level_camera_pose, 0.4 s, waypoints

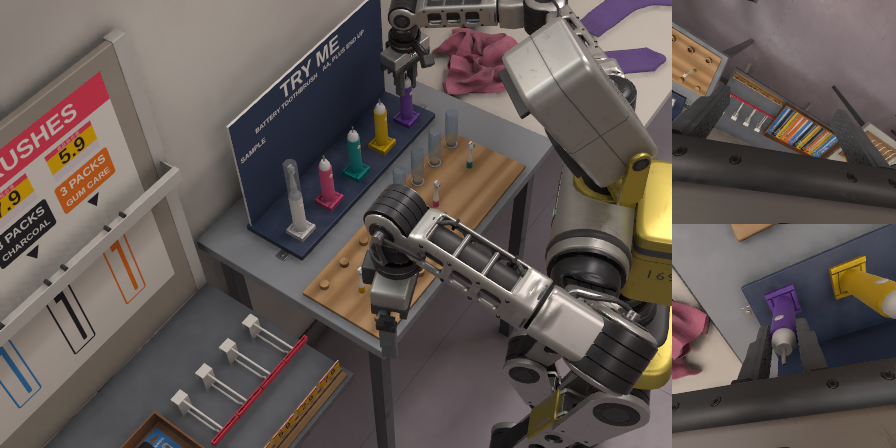R 48 1392 1525, 0 100 0, -71 0 -70, 27. L 6 1037 683, 0 100 0, -27 0 -96, 110. Base. Camera 1514, -6 77 63, 100 8 0
R512848631500600500429500430027 L501759421500600500473500404110 B500500500

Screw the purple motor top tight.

R512848631500600500429500430043
